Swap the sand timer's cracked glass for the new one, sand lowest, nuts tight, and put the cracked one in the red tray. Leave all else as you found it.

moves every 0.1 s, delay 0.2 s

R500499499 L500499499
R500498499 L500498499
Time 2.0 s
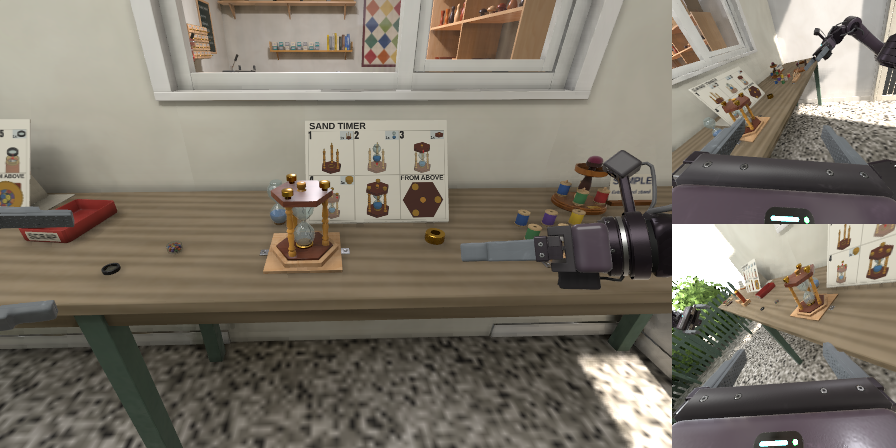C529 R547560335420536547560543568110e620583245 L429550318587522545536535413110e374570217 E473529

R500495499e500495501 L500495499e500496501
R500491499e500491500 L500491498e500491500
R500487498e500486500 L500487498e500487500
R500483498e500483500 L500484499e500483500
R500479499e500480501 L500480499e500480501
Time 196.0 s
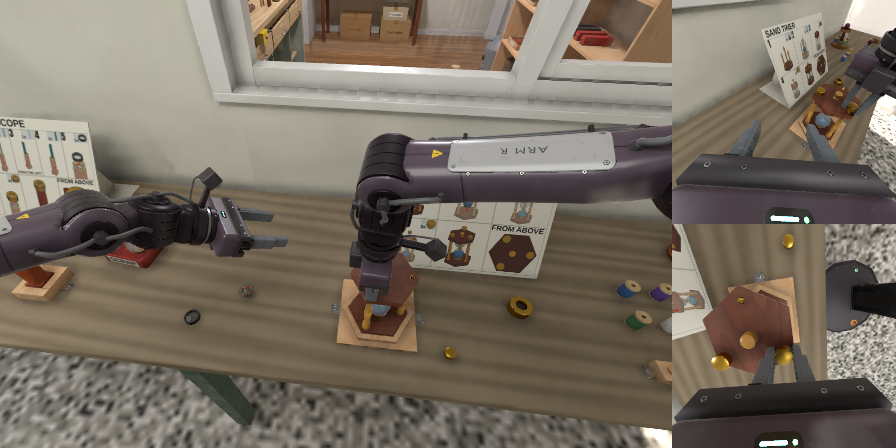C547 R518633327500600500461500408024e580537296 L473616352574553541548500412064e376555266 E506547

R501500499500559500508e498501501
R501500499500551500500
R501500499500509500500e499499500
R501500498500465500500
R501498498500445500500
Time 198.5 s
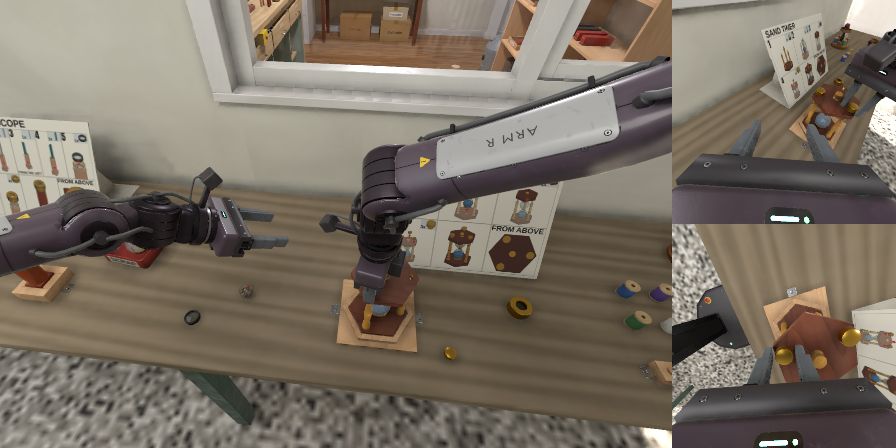C547 R518634327500600500522500598032e569519291 L473616352574553541548500412064e376555266 E506547

R501499499500441500483
R501499499500441500500
R501499499500445500500
R501499499500466500500
hold
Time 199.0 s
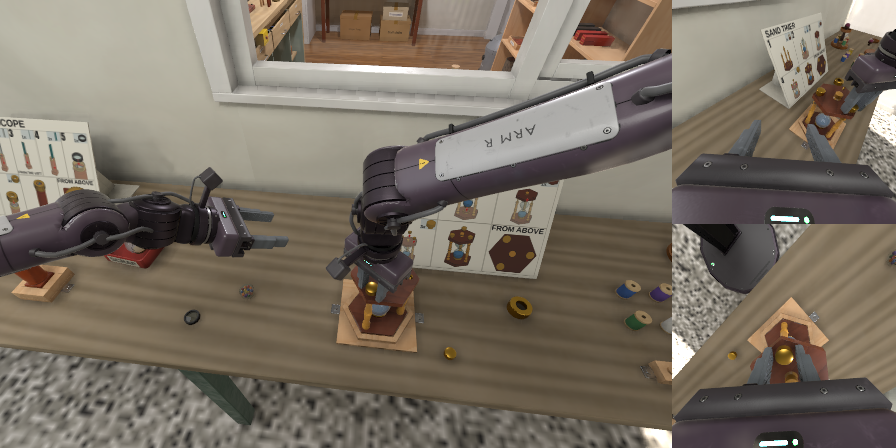C547 R518634327500600500422500562032e566516290 L473616352574553541548500412064e376555266 E506547

hold
R501500499500500500500
hold
hold
R501500499500525500500
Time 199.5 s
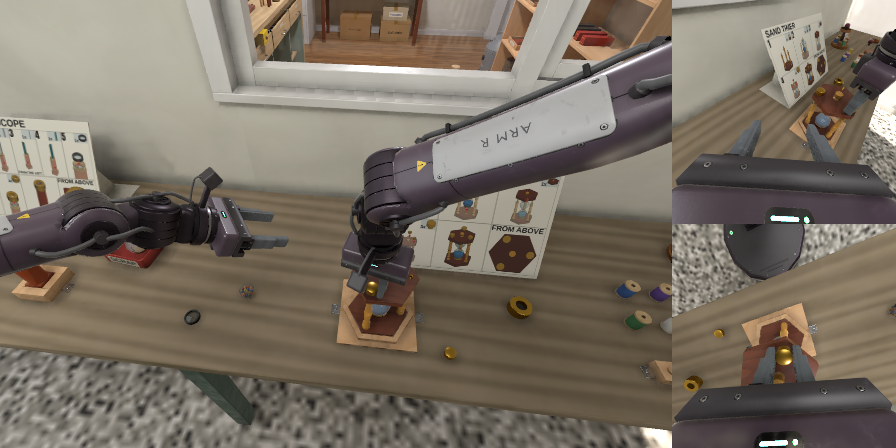C547 R518634327500600500407500536024e564514289 L473616352574553541548500412064e376555267 E506547

R501500499500550500500
R501500499500558501500e521525510
R501500499500559500500
R501500499500559500500
R501500499500559500500
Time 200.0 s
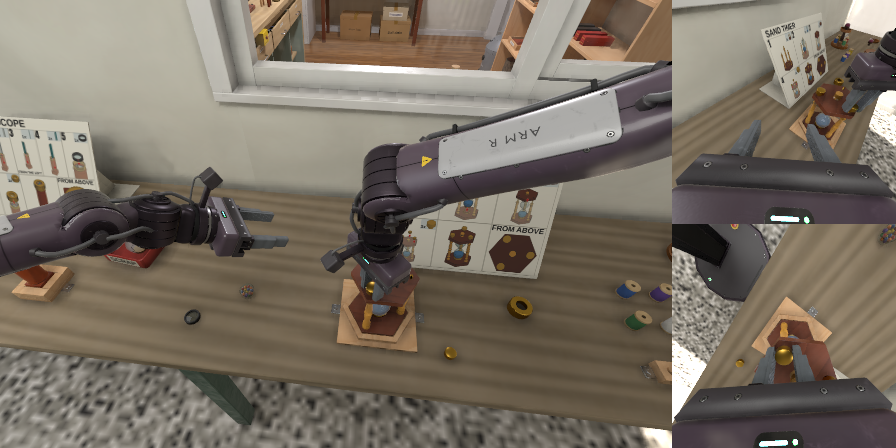C547 R518633327500600500453500588024e570520292 L473616352574553541548500412064e376555267 E506547

R501500499500559500500
R501500499500558500500
R501500498500558500500
R501500498500559500500e506513503
R501500498500559500500e503508502
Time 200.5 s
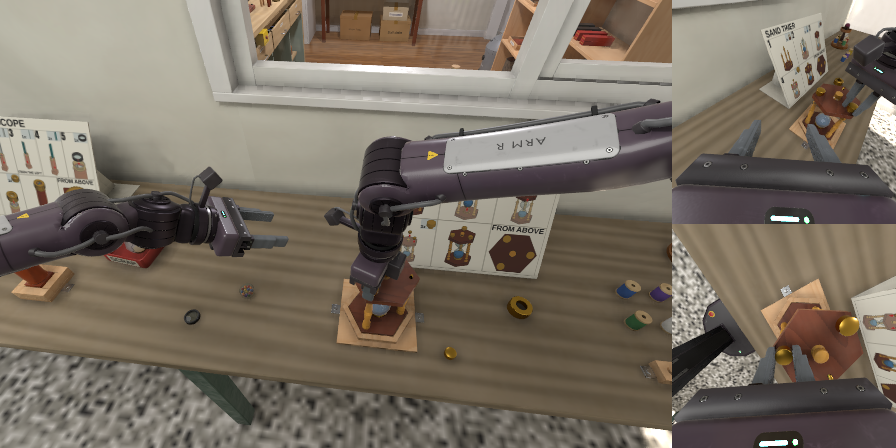C547 R518633327500600500567500574024e578532295 L473616352574553541548500412064e376555266 E506547

R501500498500559500500
R501500498500558500500
R501500498500558500500e500513503
R501500498500559500500e498502501
R501500498500559500500e496499501
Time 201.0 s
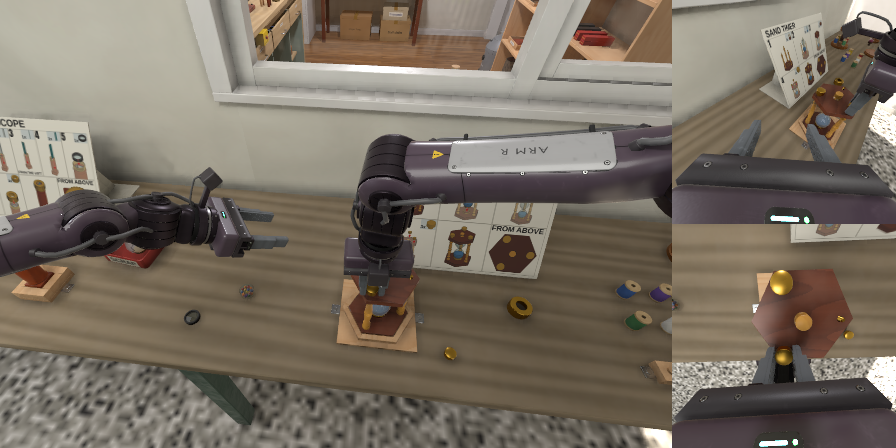C547 R518634327500600500598500483024e580537295 L473616352574553541548500412064e376555266 E506547

R501500498500559500500e497500501
R501500499500559500500e497501501
R501500499500559500500e498502501
R501500499500559500500e498502501
R501500499500559500500e496499501
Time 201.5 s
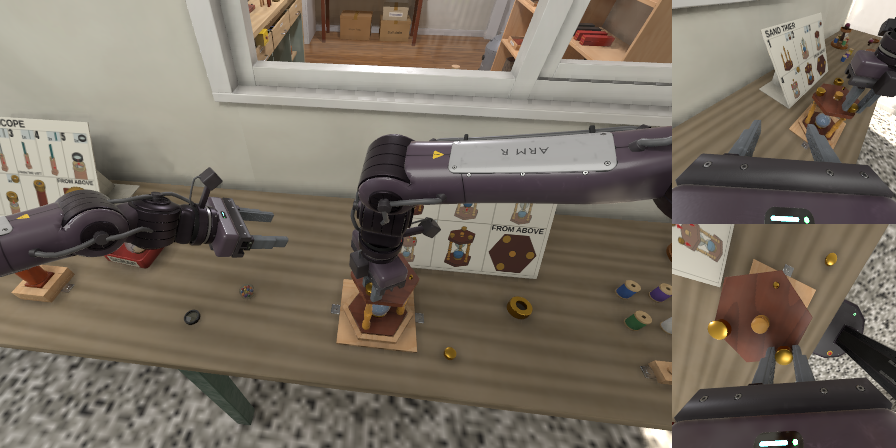C547 R518634327500600500527500404024e580537295 L473616352574553541548500412064e376555266 E506547

R501500499500558500500e497501501
R501500499500559500500e497500501
R501500499500559500510e498502501
R501500499500559500508
R501500499500551500500
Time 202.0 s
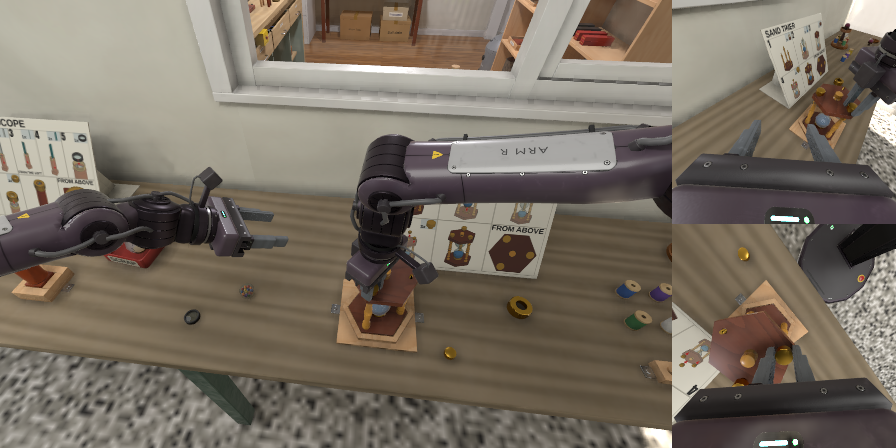C547 R518634327500600500425500434024e580537296 L473616352574553541548500412064e376555267 E506547

R501500499500509500500e499502501
R501500499500464500500
R500499499500444500500e493486499
R500499498500442500500
R501498498500442500500
